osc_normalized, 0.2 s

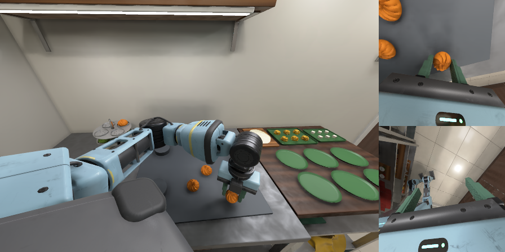R 314 -386 1153, 0 0 -100, 0 -100 0, 110. L 453 155 885, 0 0 -100, 38 -92 0, 41. Base. Head 49 32. Camera 181 67 1313, 56 64 -52, 75 -66 0

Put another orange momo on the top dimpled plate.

[0.000, 0.000, 0.000, 0.000, 0.000, 0.000, -1.00, -0.083, 0.171, 0.101, 0.000, 0.000, 0.000, 0.27, 0.000, 0.000, 0.000, 0.000, 0.000]
